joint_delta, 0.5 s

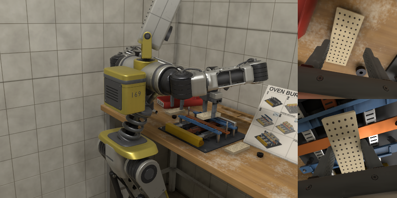R joints 101 29 -106 111 -84 77 -97, 386 -79 99, 0 0 -100, -7 -100 0, 49. L joints 94 48 -109 99 -90 73 -126, 454 227 39, 0 0 -100, 6 -100 0, 65. Torso joints 425. Base. Camera -728 -1010 602, 59 75 -29, 79 -61 3

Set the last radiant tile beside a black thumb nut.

R563661476600517521637490 L531404523507533533798468 T498 B500500500
